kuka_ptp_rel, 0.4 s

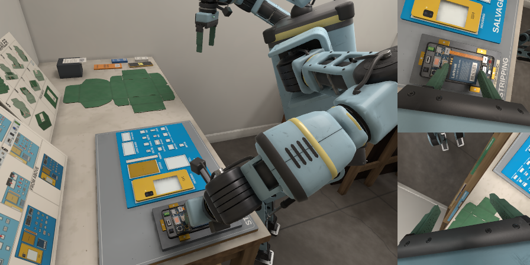R joints 139 0 -85 81 -67 98 -96, 425 77 271, 0 0 -100, 0 100 0, 110. L joints 82 127 -96 96 -34 58 -104, 169 646 42, 35 -36 -87, -71 -71 1, 65. Torso joints 419. Base. Camera 50 990 518, 32 -77 -56, -91 -42 5

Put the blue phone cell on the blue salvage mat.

L: PTP_REL {A1 -2.60, A2 1.88, A3 5.04, A4 4.41, A5 -0.43, A6 -0.43, A7 4.32}
L: GRIP(54.8)
